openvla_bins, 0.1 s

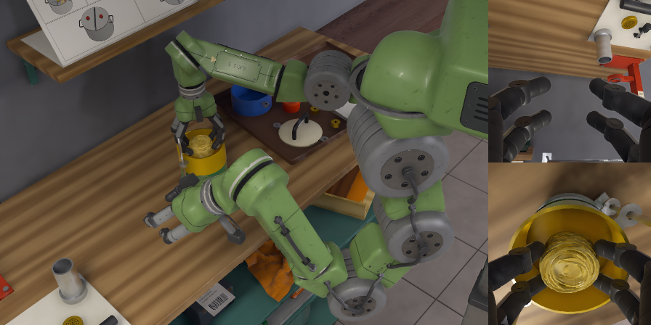R -106 -47 1384, 6 74 67, 96 -23 17, 44, tips 18 -30 146, 18 30 146, -18 30 146, -18 -30 146. L -131 90 991, -58 25 77, -54 59 -60, 35, tips 18 26 147, 18 -26 146, -18 -26 146, -18 26 146. Base. Camera 997, -6 -74 -67

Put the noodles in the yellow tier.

128 129 129 128 128 128 59 128 128 128 128 128 128 128 128 128 128 128 128 128 128 128 128 128 128 73 128 128 128 128 128 128 128 128 128 128 128 128 128 128 128
